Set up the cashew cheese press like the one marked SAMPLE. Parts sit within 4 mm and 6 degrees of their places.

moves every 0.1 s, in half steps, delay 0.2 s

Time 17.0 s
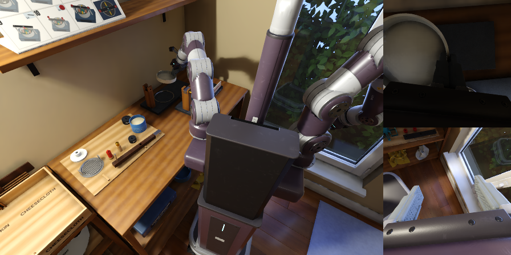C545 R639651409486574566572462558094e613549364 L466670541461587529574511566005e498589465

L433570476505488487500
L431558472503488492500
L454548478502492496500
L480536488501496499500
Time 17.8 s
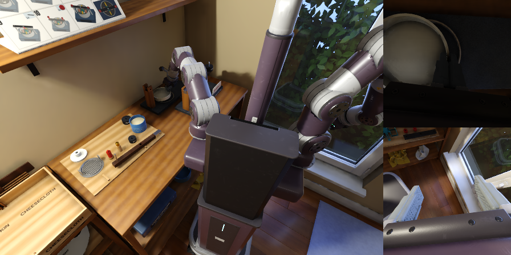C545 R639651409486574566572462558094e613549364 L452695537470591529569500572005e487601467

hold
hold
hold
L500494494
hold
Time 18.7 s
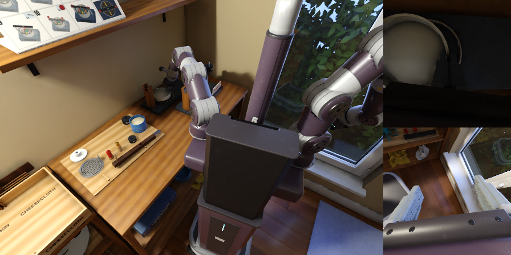C545 R639651409486574566572462558094e613549364 L452695537469591529569500572005e487601467

L515512524499500501500
L516520526
L514520520
L507516510
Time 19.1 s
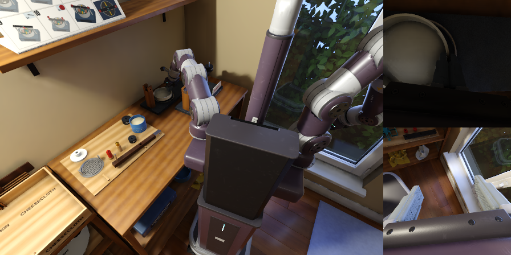C545 R639651409486574566572462558094e613549364 L454698540469591528569501573005e488605469

L501510501
L502508496
L502508496
hold
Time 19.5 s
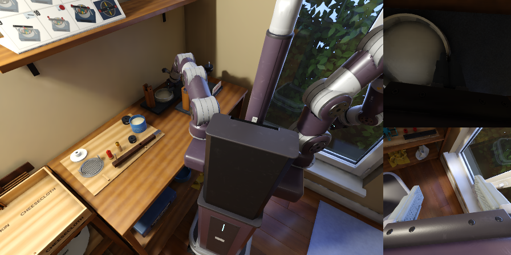C545 R638651409486574566572462558094e613549364 L455702543469591528569501572005e489611470

hold
hold
L500500497500500500519
hold
hold
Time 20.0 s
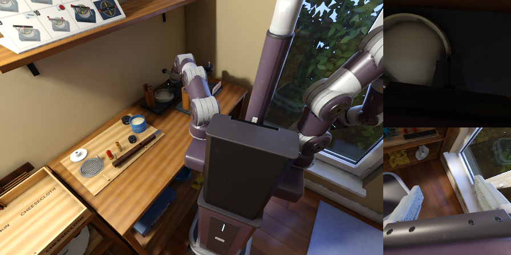C545 R639651409486574566572462558094e613549364 L455702543469591528569501572007e489612471

hold
hold
hold
L504472496500500500516
L506448489
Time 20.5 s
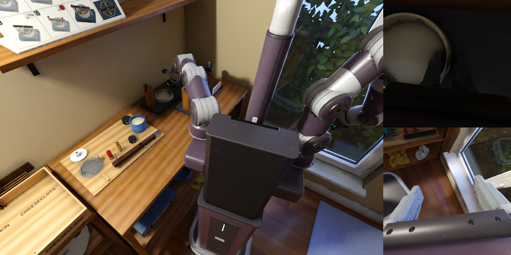C545 R639651409486574566572462558094e613549364 L455703543469591528569501572024e489612471

L503434472500496500500
L498434455500490500500
L483448430500484500500
L468468409500478500500
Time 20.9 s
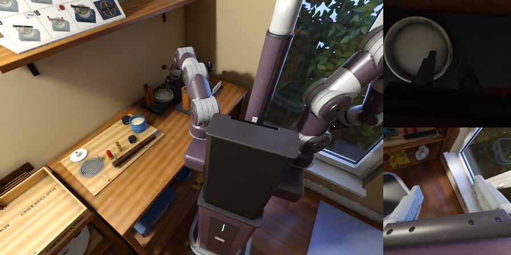C545 R639651409486574566572462558094e613549364 L456691538468591528567501575040e490598467

L460480397499474501500
L460484394497472500500
L460484394497472500500
L460484394499472501500
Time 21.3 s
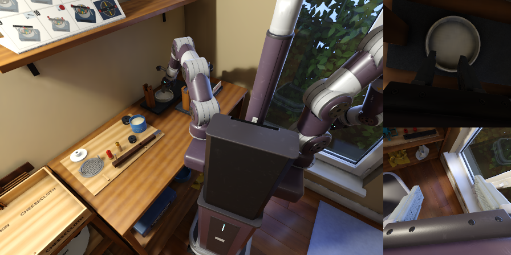C545 R639651409486574566572462558094e613549364 L448685517463590522552501585040e487586457

L460484394499472501500
L459484393499472501500
L459484393499472501500
L460484394499472501500
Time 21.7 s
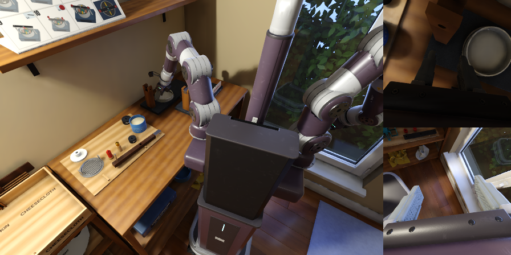C545 R639651409486574566572462558094e613549364 L440682498459590515537501593040e485579449

L461484396499472501500
L460486394499472501500
L457488394499472501500
L454490394500472500500
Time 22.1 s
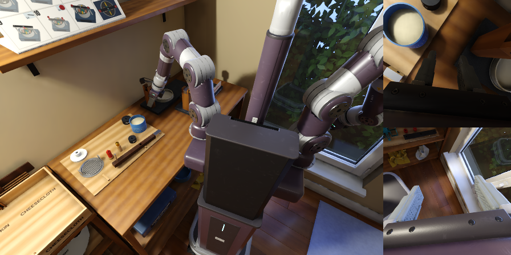C545 R639651409486574566572462558094e613549364 L431679473456590506515501599040e481572435

L450492398499472499500
L447496401497472500500
L443500403497472503500
L440504405498472504500
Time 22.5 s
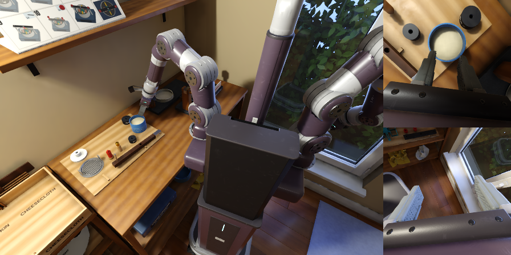C545 R639651409486574566572462558094e613549364 L420678452456590497495501600040e476570426

L437508408499470501500
L434510411499472501500
L431512414499472501500
L430514415500472503500
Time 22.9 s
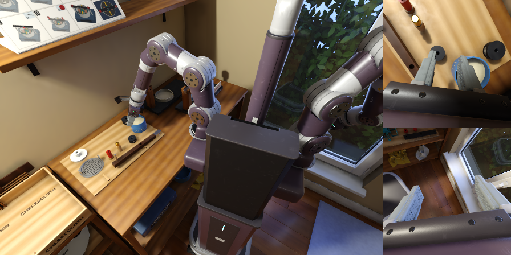C545 R639651409485574566572462558094e613549364 L407679432457589488475501597040e468572419

L431516416500474503500
L430516415499474501500
L428516416497472503500
L428516416498472504500
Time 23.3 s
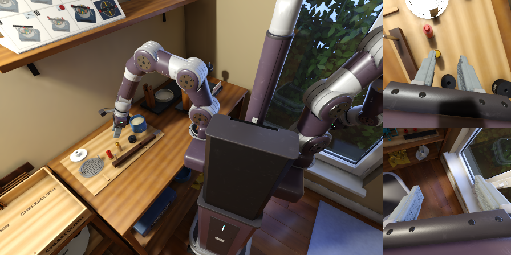C545 R638651409485574566572462558094e613549364 L392683414460589480456501590040e457577413

L430516418500474503500
L430516418500474503500
L431516416500472503500
L433514418499472501500
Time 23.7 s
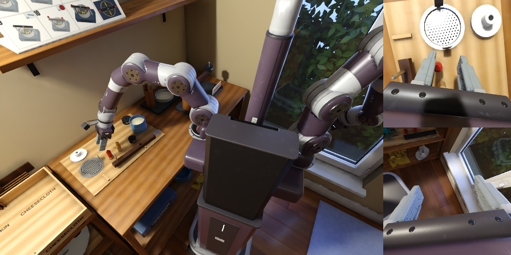C545 R638651409485574566572462558094e613549364 L377687397464589472439501579040e446586406

L434514422497474503500
L439514428498476504500
L455510444500482503500
L470506463500488503500
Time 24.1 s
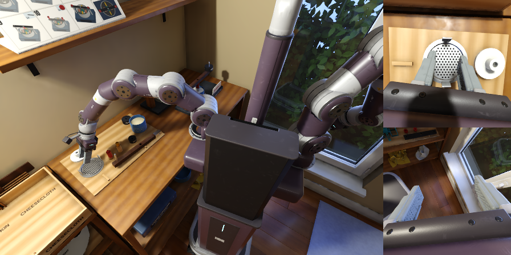C545 R638651409486574566572462558094e613549364 L363691380470589465425501566040e436598399

L485500481
hold
hold
hold
